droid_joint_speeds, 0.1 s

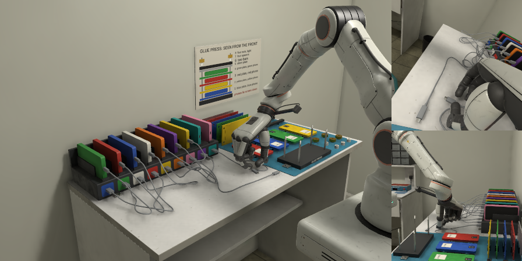R joints 19 47 85 -116 -89 83, 585 -49 11, -17 7 -98, 4 100 6, 4, tips 25 49 155, 26 85 157, 9 61 105, -14 57 94, -31 55 84. Torso joints 518. Base. Camera -288 748 572, 79 -51 -34, -55 -84 -2

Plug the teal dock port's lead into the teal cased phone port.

[-0.01, 0.04, -0.03, 0.04, -0.07, 0.22, 0.97, 0.000, 0.000, 0.000, 0.000, 0.000, 0.000, 0.000, 0.000, 0.000, 0.000, 0.000, 0.000, 0.000, 0.000, 0.000, 0.001, 0.000, 0.000, 0.00]
